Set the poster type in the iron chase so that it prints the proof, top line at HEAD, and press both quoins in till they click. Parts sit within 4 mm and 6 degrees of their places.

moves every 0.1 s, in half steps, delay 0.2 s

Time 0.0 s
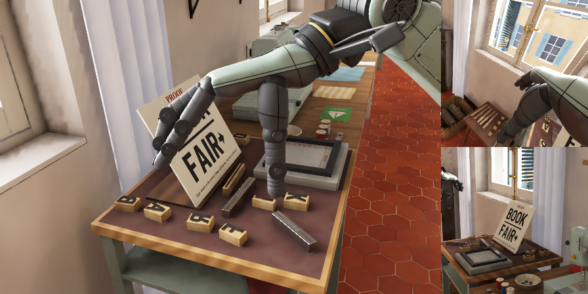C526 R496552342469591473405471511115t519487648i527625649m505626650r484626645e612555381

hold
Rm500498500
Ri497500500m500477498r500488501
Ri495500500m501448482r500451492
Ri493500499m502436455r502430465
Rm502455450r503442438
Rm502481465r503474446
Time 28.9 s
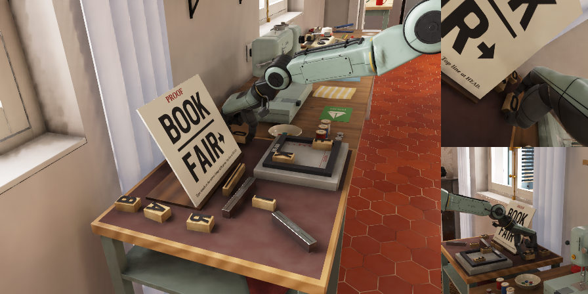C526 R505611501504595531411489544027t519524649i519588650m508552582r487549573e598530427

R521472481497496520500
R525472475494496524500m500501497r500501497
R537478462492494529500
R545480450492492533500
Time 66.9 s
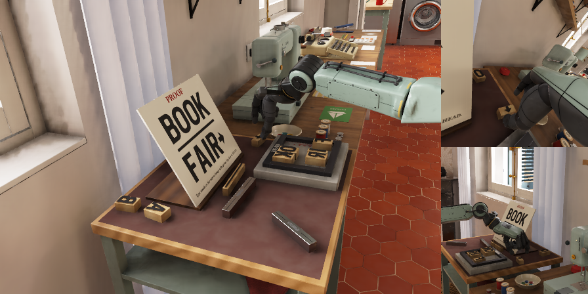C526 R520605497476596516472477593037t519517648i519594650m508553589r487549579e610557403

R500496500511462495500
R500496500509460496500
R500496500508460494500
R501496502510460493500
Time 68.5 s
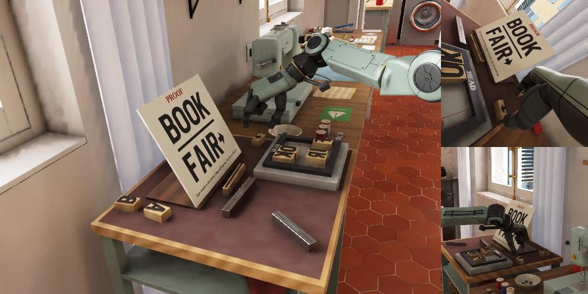C526 R520603497475595517407481469037t519517648i519595650m508553589r487549579e604552425

R500508500514436487500
R500508500512448488500
R500508500509460491500
R500508500504476494500
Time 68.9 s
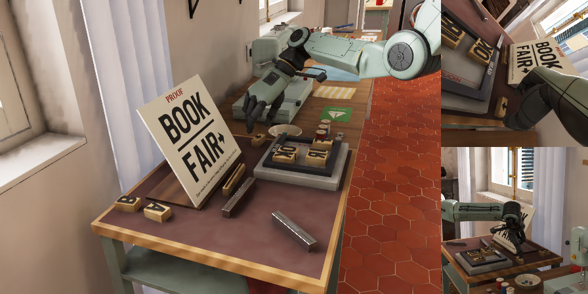C526 R520605497474595517432495427037t519517648i519595650m508553589r487549579e596544438

R500506500502488495500
R502504499
R502504499
R500502500
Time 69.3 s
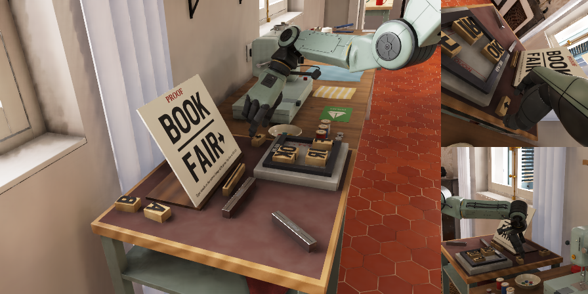C526 R520607497475596517445500416037t519517648i519595650m508553589r487549579e591540443

hold
hold
R498508501
R496516502498500501500
R498520501
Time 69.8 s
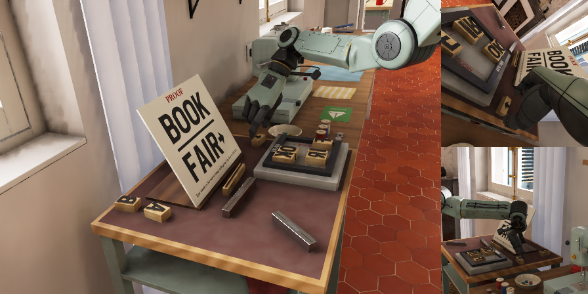C526 R520607497476596516445500416037t519517648i519595650m508553589r487549579e591540443

R500520500
R500520500
R499516498
R499510498
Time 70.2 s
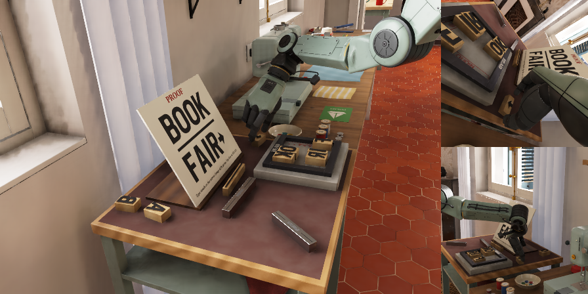C526 R519611497475596516445499416037t519517648i519595650m508553589r487549579e590539445

R500504500
hold
hold
hold
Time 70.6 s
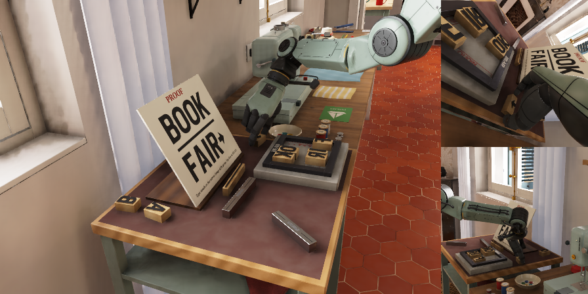C526 R519614497475596516445500416037t519517648i519595650m508553589r487549579e590538445

Rt500503500i500497500
Rt500505500i500495500
hold
Rt500504500i500495500
Rt500503500i500496500
Rt500499500i500499500
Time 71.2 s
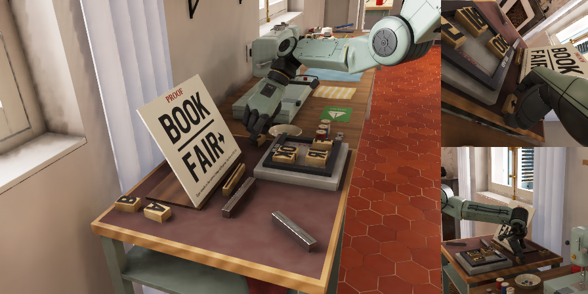C526 R519614497475596516445500416031t519521648i519591650m508553589r487549579e590538445

Rt501503500i501496500m500500499
Rt501508499i501492499m500500496r500500497
Rt501513498i502488498
Rm500500496r500500496
R500492500t501513498i502487498m500500496r500500497
R500476500m500500496r500500497
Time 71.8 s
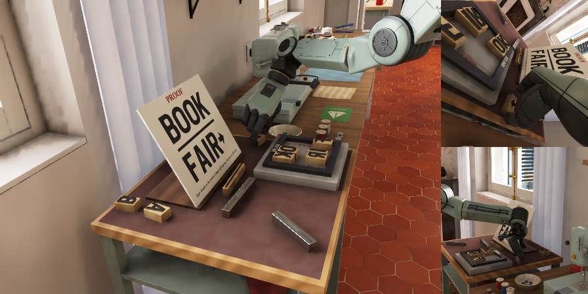C526 R519614497475596516445500416028t520523648i520588650m508553586r487549577e590538445

R500458500i501488498m500500496r500500497
R502444499m500500496r500501497
R500444500
R500456500t501513498m500500497r500501497
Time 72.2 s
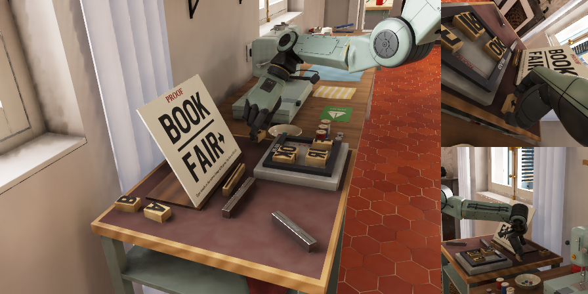C526 R519608497475596516445500416028t520523648i520587650m508553581r487549573e590539444

R500472500500498500500
Rm500501498r500501497
hold
hold
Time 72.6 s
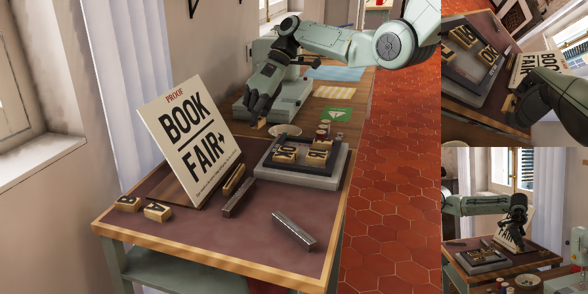C526 R520599497475596516445500416028t520523648i520587650m508553577r487550569e591540443

hold
B497500500
B488500500
B476500500
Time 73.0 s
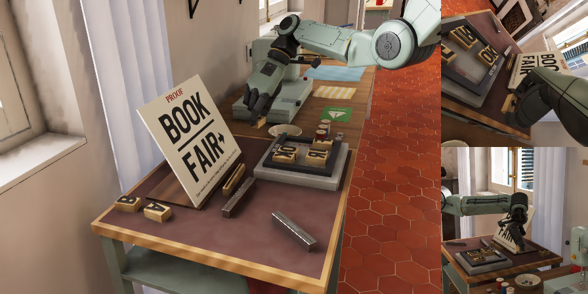C526 R520599497475596516446500416028t520523648i520587650m508554576r487551568e591540443

B464500500
B455500500
B450500500
B447500500
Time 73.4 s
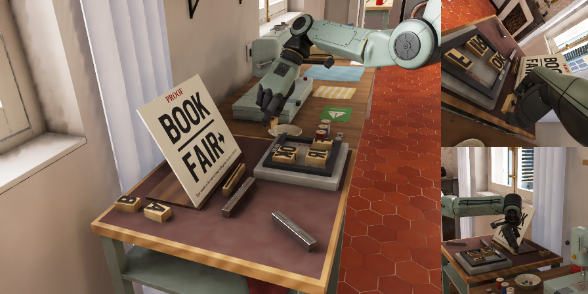C526 R531599495476596516446500416028t520523648i520587650m508554576r487551568e600540442

R497500499 B449500500
B454500500
B462500500
B472500500
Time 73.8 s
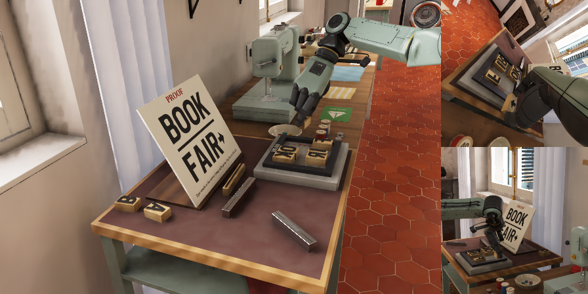C526 R554598491475596516446500416028t520523648i520587650m508554576r487551568e623540437

B485500500
hold
hold
hold
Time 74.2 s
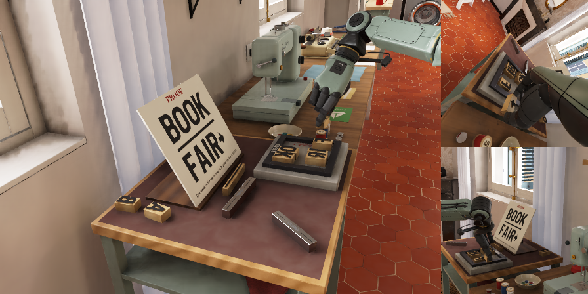C526 R565598489475595516446500416028t520523648i520587650m508554576r487551568e635540435

hold
hold
hold
hold
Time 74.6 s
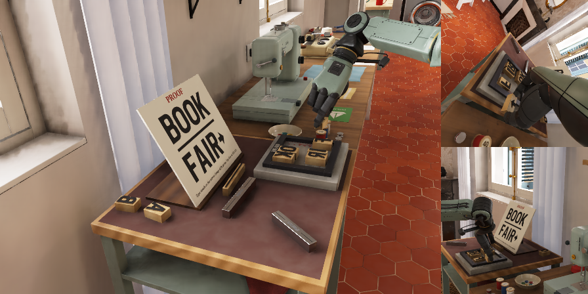C526 R564598489475596516446500416028t520523648i520587650m508554576r487551568e635540435

hold
R494498481500512500500
R486498460500526500500
R481500443499540507500
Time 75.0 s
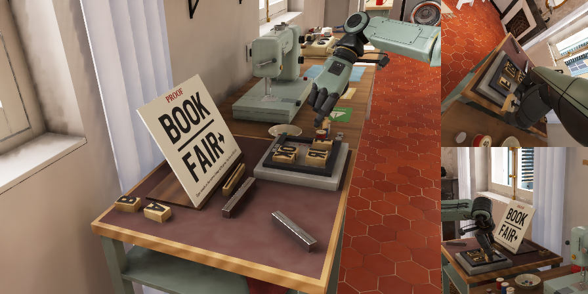C526 R563598489475596516444500417028t520523648i520587650m508554576r487551568e635540435

R477500436496550515500
R478500433489556520500
R477500436483560521500
R478500437480562520500
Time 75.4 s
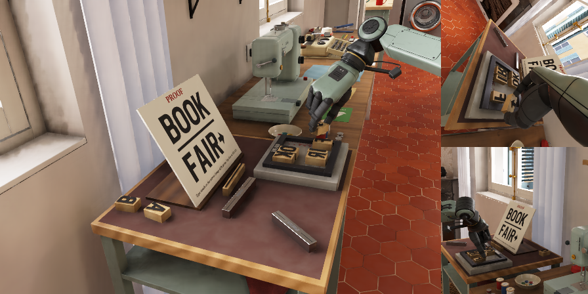C526 R559598476476595521421493439028t520523648i520587650m508554576r487551568e642550419

R479500439481560517500
R480500446483554512500
R480500452487548506500
R483502457489542500500
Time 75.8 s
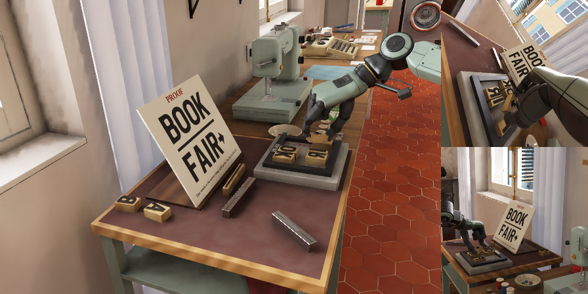C526 R555598463474595519404477483028t520523648i520587650m508554576r487551568e653557399

R484502464496534491500
R483500468501530482500
R484500470502528479500
R483500468503528477500
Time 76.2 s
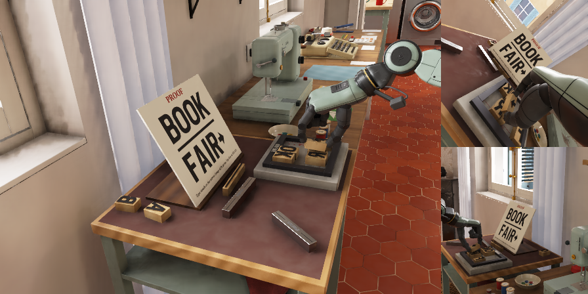C526 R552598454484597521403481513028t520523648i520587650m508554576r487551568e659558391

R483500466506528475500
R483502472508524479500
R489506481505516487500
R496508491504510494500
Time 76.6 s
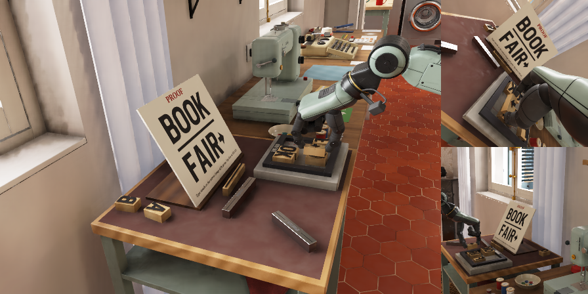C526 R549599447506597525406497534028t520523648i520587650m508554576r487551568e654558391

R501506497
hold
R499502498
hold
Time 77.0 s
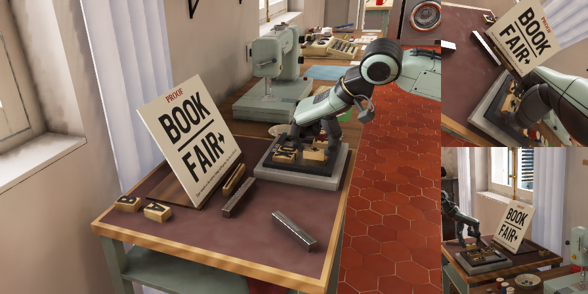C526 R548600445512595527408500540028t520523648i520587650m508554576r487551568e650557391

hold
hold
R501498502497500497500
R499500503496500495500
R499506503498500495500
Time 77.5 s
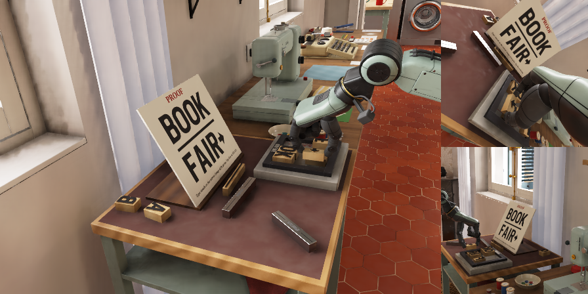C526 R548600445512596527408500540028t520523648i520587650m508554576r487551568e650557391

R498510501498502496500
R498514501
R500518500
R502518499
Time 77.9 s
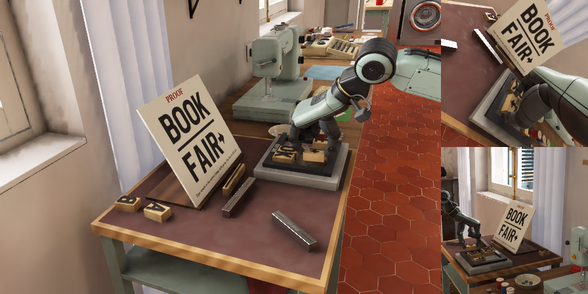C526 R548601446515596525409504540028t520523648i520587650m508554576r487551568e648557392

R502516499
R502512499
R502510499
R500508500
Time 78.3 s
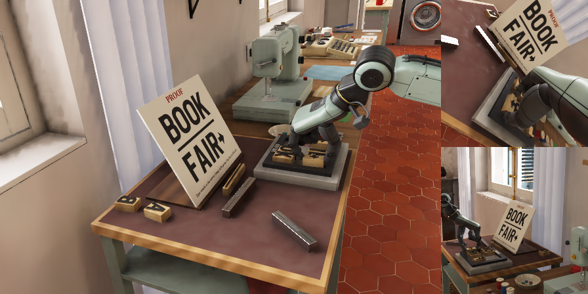C526 R548605445515596525409504540028t520523648i520587650m508554576r487551568e649557392

R500504500
R500504500
hold
hold
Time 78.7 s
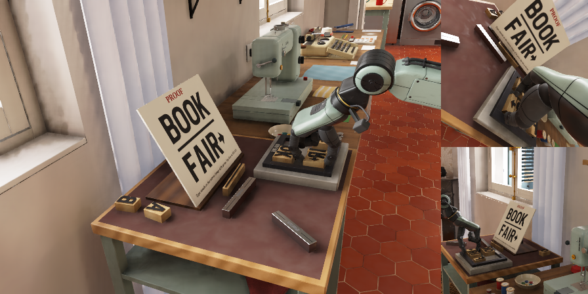C526 R548607445515596525409504541028t519523648i520587650m508554576r487551568e649557392

Rt501507499i501494499
Rt501500500i500499500
Rt500499500i500501500
Rt500499500
Rt500499500i500501500
Rt500498500
Rt500494500i500505500m500500501r500500501
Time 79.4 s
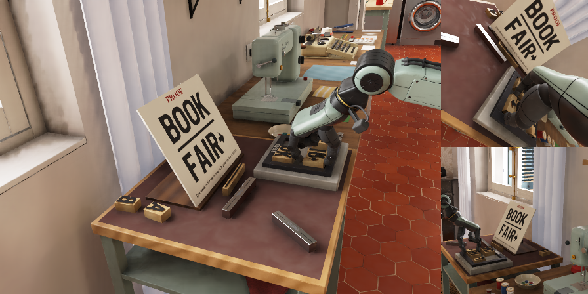C526 R548607445515596525409504541030t519522648i520590650m508554576r487551568e649557392

Rt500493500i500506500m500499506r500498506
Rt501493501i500504500m500500507r500499506
Rt501495501i500501500m500500507r500499507
R500494500m500500507r500499506
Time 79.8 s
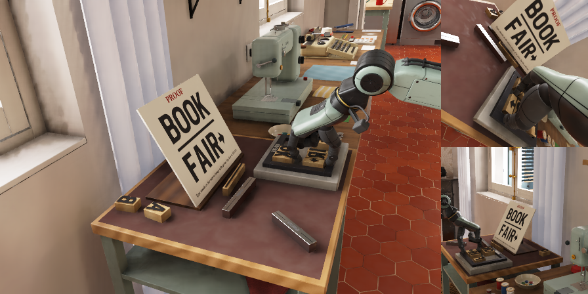C526 R548607445515596525409504540037t518518648i520595650m508553580r487549571e649557392

R500482500t502498500m500499506r500499505
R500464500t501502500
R500450500t500503500
R500448500r500500501
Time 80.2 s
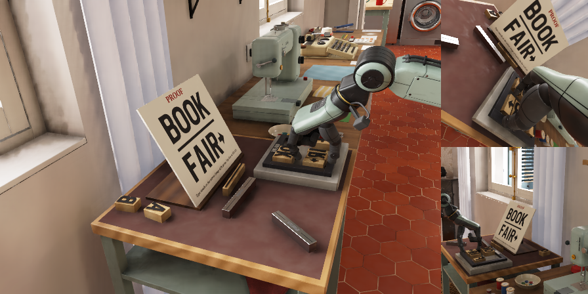C526 R548604445515596525409504540040t520514649i520595650m508553589r487548579e649557392

R500460500
R500476500
R500490500
hold
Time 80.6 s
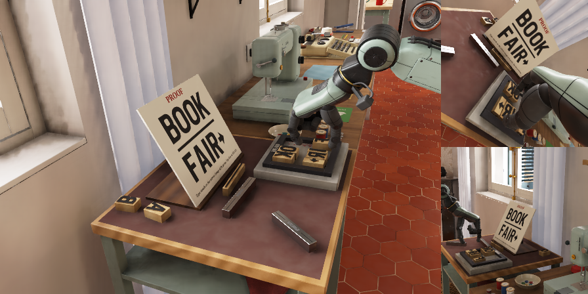C526 R548594445515596525409503540038t520517649i520595650m508552589r487548580e647557392

hold
hold
B507500500
B519500500
B531500500
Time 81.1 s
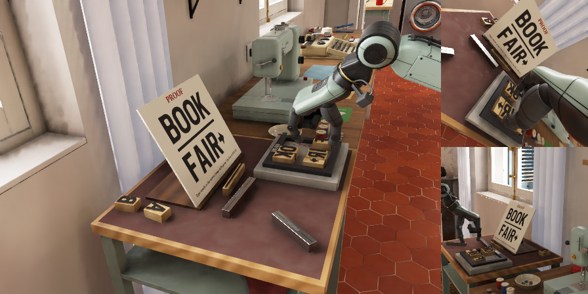C526 R548594445515596525409504540038t520517649i520595650m508552589r487548580e647557392

B541500500
B548500500
B552500500
B552500500
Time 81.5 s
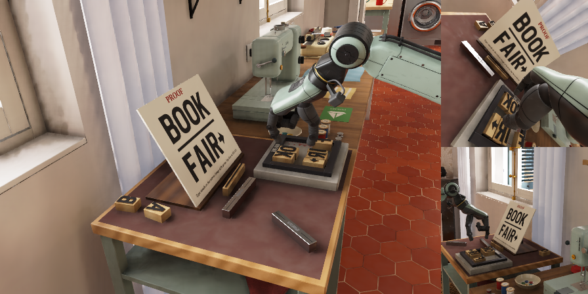C526 R534594448515596525409504540038t520517649i520595650m508552589r487548580e635557395

B549500500
B543500500
B534500500
B521500500
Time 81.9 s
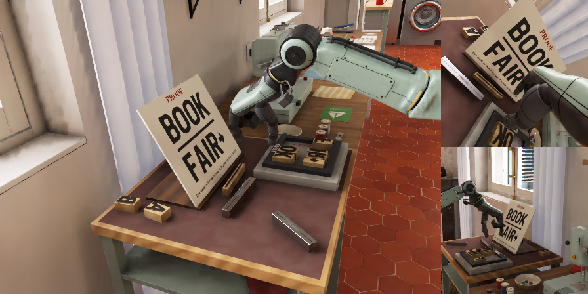C526 R511594452515596525409504540038t520517649i520595650m508552589r487548580e613556399

B508500500
hold
hold
hold
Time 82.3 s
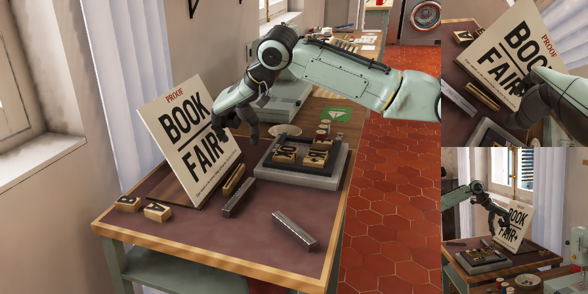C526 R504594454515596525409504540038t520517649i520595650m508552589r487548580e602556401

hold
R500504480
R504506454
R508508430
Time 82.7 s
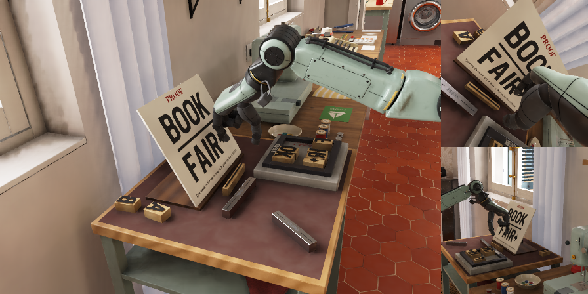C526 R504594453515596525409504540038t519517649i520595650m508552589r487548580e603557401

R507512413500502500500
R506516401
R505516395500502500500
R509516393500504500500
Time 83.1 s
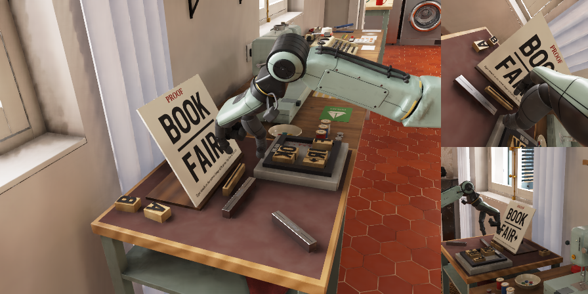C526 R506596437515596525409503541038t519517649i520595650m508552589r487548580e608557397

R508514391
R508516391498502501500
R508516391498502501500
R506516392498504501500
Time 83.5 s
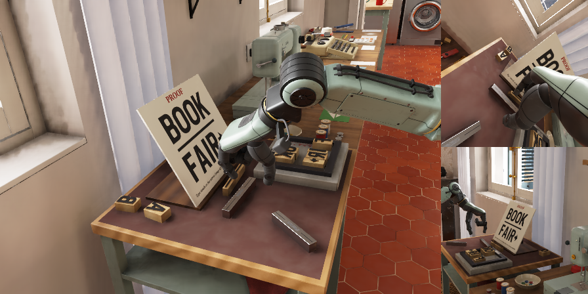C526 R508599413515596526410502543038t519517649i520595650m508552589r487548580e613558393

R506516392
R506516392499502498500
R500516399499504498500
R468514440
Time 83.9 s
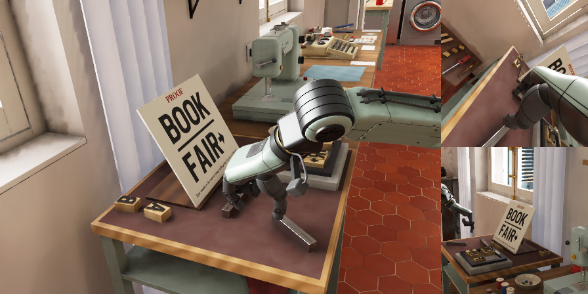C526 R510603389514596525411501545038t519517649i520595650m508552589r487548580e612558391

R436510489498504501500
R419504530498504501500
R412500557498504501500
R410498569
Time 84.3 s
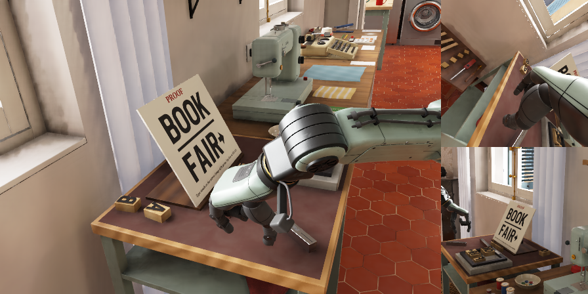C526 R501606379515596526412501548038t519517649i520595650m508552589r487548580e603556386

R411498571501502502500
R412498568501502502500
R412498568501502502500
R411498571
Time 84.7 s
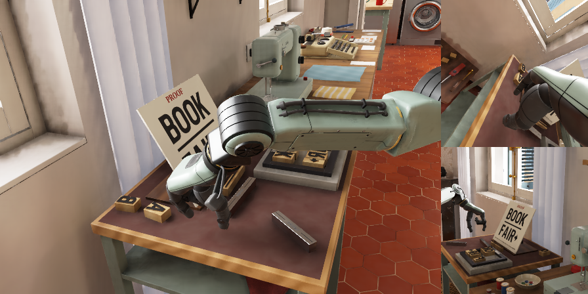C526 R482606393516595525414502550038t519517649i520595650m508552589r487548580e587552385

R413500570500502504500
R426500560
R444500545
R465504529501500502500
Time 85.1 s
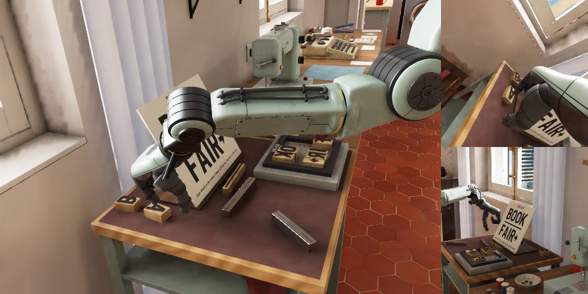C526 R463606407516596524414501552038t519517649i520595650m508552589r487548580e569544388

R482508515
R494508507
R497504503
hold
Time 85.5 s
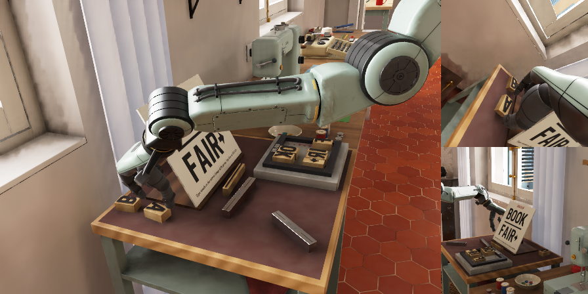C526 R456607412516596525415501552038t519517649i520595650m508552589r487548580e560538390

hold
hold
R501506502
R500514504501502502500
R499520503
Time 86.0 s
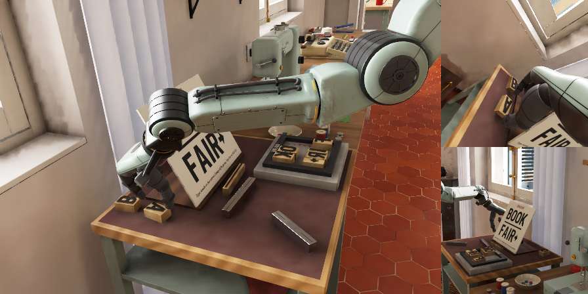C526 R456608412515596525414500552038t519517649i520595650m508552589r487548580e560538390

R500522500
R500518500
R500514500
R500510500
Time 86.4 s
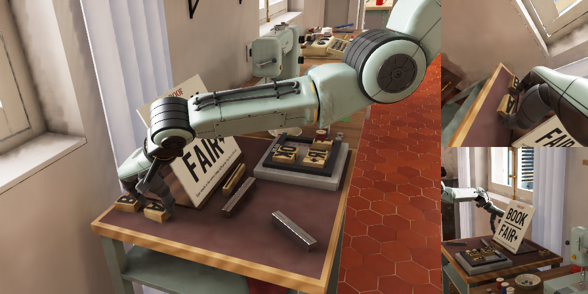C526 R455611413515596525415500553038t519517649i520595650m508552589r487548580e559537390

hold
hold
hold
Rt500503500i500496500
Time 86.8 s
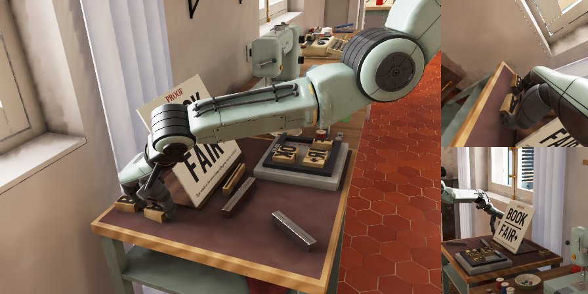C526 R455614413515596525415500553038t519517649i520595650m508552589r487548580e558537390

Rt500504500i500495500
Rt500505500i500495500
Rt500504500i500495500
Rt500504500i500495500
Rt500505500i500498500
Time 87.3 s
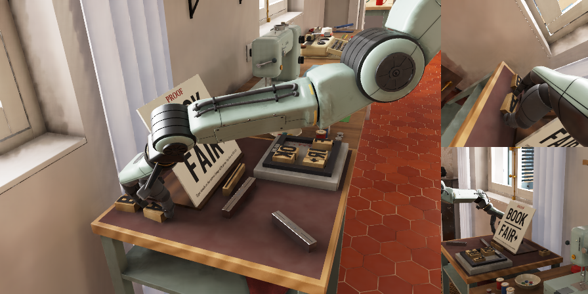C526 R455614413515596525415500553031t519521649i520590650m508552589r487548580e558537390

Rt500504499i500496499r500500499
Rt501509498i501491498m500500497r500500497
Rt501512497i502486497m500500496r500500496
Ri502488498r500500496
R502490499t501513498i502487498m500500496r500500496
R502470499m500500496r500500497
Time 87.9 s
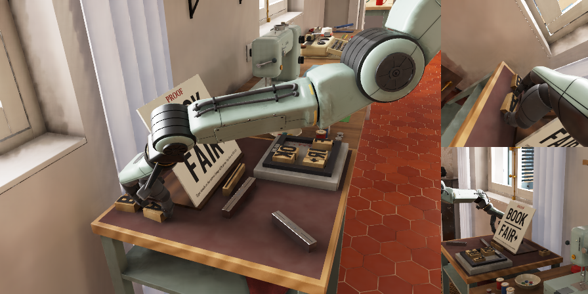C526 R455614413515596525415500553028t519523648i520587650m508552587r487548577e558537390

R506460493498494501500m500500496r500500497
R517468479494484505500m500500496r500501497
R525476469493478508500
R532480464492472510500m500500496r500501497
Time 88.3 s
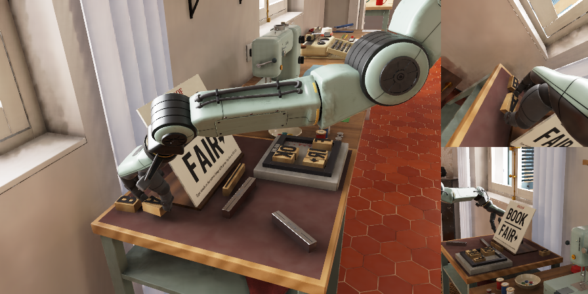C526 R456608412514596525414500551027t519523648i520587650m508553582r487548573e561539390

R537488455488464517500
R544498447486456522500
R549500449489452520500m500502498r500502499
R552500455493448514500
